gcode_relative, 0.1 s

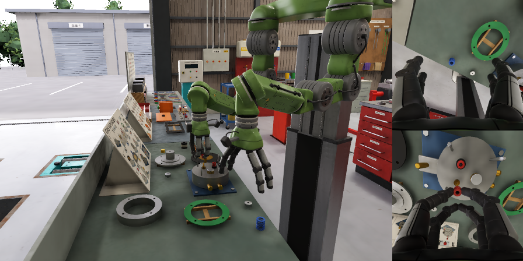R 482 -104 125, 0 -1 -100, 13 99 -1, 10, tips 18 -13 146, 18 13 146, -18 6 146, -18 -5 146. L 537 240 184, 0 -1 -100, 15 -99 1, 126, tips 18 74 147, 18 -74 147, -18 -74 147, -18 74 147. Base. Camera 996 768 519, -48 -83 -28, -87 50 -1

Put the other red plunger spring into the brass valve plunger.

T1 G91 G1 X0.0 Y0.2 Z-3.1 A0.0 B0.1 C-0.5 S0.0
